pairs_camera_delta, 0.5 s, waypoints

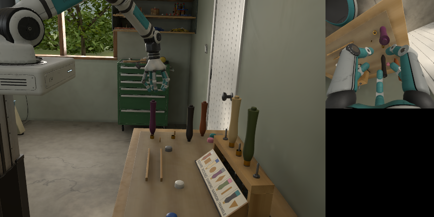R -28 -101 1434, 9 97 21, 98 -12 17, 58, tips 0 -37 147, 35 -11 147, 21 30 147, -22 30 147, -35 -11 146. Base. Camera 1418, 3 -96 -27

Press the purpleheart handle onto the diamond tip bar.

position x=-21 y=+34 z=+37 rotation rx=+0.3 ry=+0.1 rz=-0.2 grip=+1 thumb thumb_x=+0 thumb_y=+0 thumb_z=+0 index index_x=+0 index_y=+0 index_z=+0 middle middle_x=+0 middle_y=+0 middle_z=+0 ring ring_x=+0 ring_y=-1 ring_z=+0 little little_x=+0 little_y=+0 little_z=+0
